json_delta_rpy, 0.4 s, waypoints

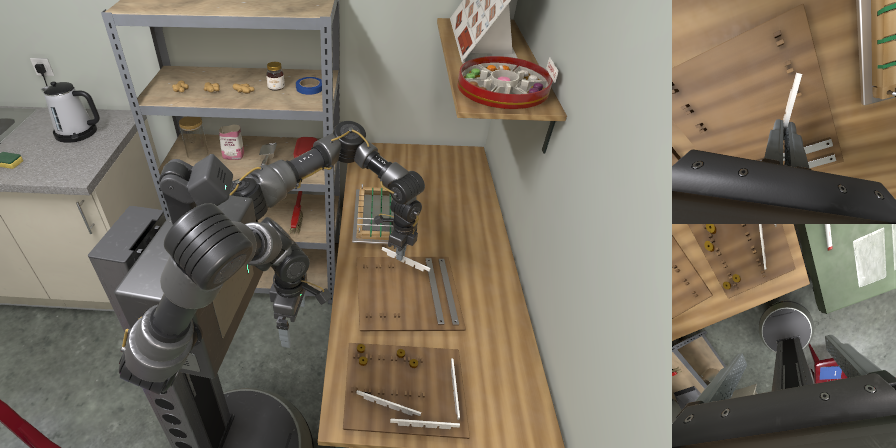R 289 -40 331, 0 0 -100, 0 -100 0, 110. L 498 465 101, 0 -1 -100, 37 93 -1, 4. Base. Camera 550 -721 1268, -17 73 -66, 98 22 -1

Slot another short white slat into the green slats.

{"right": {"position": {"x": -0.2, "y": 0.0, "z": 0.0}}, "left": {"position": {"x": -58.3, "y": 135.0, "z": -0.3}, "rotation": {"roll": 0.4, "pitch": 0.4, "yaw": 21.4}, "grip": 0.00}}
